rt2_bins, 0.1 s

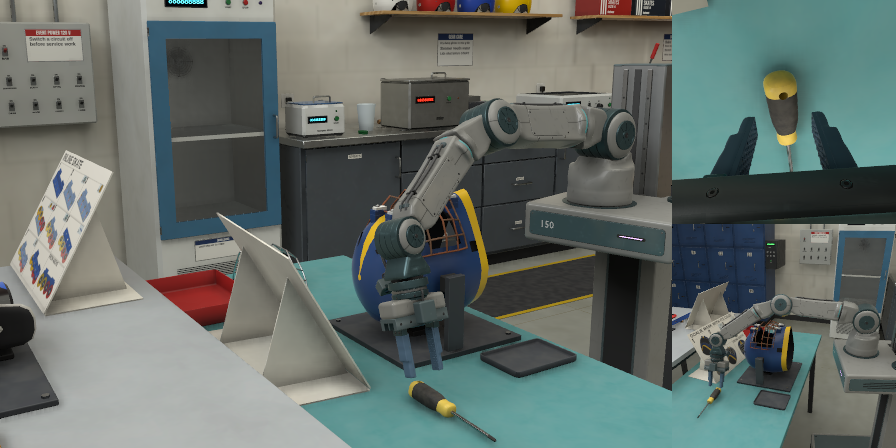R 758 47 804, 6 30 -95, -98 21 0, 48. Base. Camera 1719 821 1331, -68 -70 -22, -71 70 -1

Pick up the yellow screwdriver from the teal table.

0 128 128 128 128 128 128 143 128 128 128
